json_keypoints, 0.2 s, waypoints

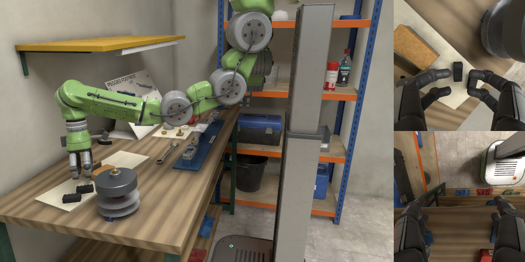R 138 -517 84, 0 0 -100, 0 100 0, 126, tips 18 -74 147, 18 74 147, -18 74 147, -18 -74 147. L 547 419 63, -8 11 -99, -51 85 14, 29, tips 18 23 131, 18 -22 131, -18 -22 131, -18 23 131. Base. Camera 4 1104 505, 24 -91 -35, -97 -25 -1
{"right": {"points": [137.5, -517.4, 203.5, 137.8, -590.3, 83.4, 137.7, -444.2, 83.7], "thumb": [18.5, -73.8, 146.7], "index": [18.4, 73.7, 146.7], "middle": [-18.4, 73.7, 146.7], "ring": [-18.4, -73.7, 146.7]}, "left": {"points": [556.5, 405.3, 181.6, 534.6, 439.6, 66.1, 559.8, 398.1, 59.4], "thumb": [18.3, 22.9, 130.9], "index": [18.4, -22.0, 130.7], "middle": [-18.4, -22.2, 130.8], "ring": [-18.4, 22.5, 130.9]}, "base": [0.0, 0.0, 0.000]}

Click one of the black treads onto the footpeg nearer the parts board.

{"right": {"points": [137.2, -517.9, 203.3, 137.5, -590.7, 83.1, 137.5, -444.6, 83.4], "index": [18.4, 73.6, 146.7], "middle": [-18.4, 73.6, 146.7]}, "left": {"points": [557.9, 409.4, 181.7, 536.8, 444.5, 66.2, 562.1, 402.9, 59.4], "thumb": [18.3, 22.9, 131.6], "middle": [-18.4, -22.8, 131.2], "ring": [-18.4, 22.8, 131.0]}}
